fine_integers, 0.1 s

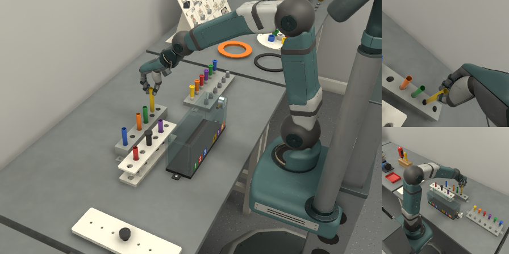R 575 -25 146, 3 0 -100, 100 -8 3, 6, tips 14 35 125, 21 56 126, 4 56 125. Base. Camera -54 1016 938, 33 -72 -62, -90 -43 2
57499,-2488,14638,22889,21159,363,642,1448,3463,12457,2128,5608,12573,371,5603,12493,0,0,0

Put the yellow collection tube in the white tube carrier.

56653,-1146,19830,22613,21459,367,0,1649,4666,12056,2054,4864,12299,400,5296,12342,0,0,0
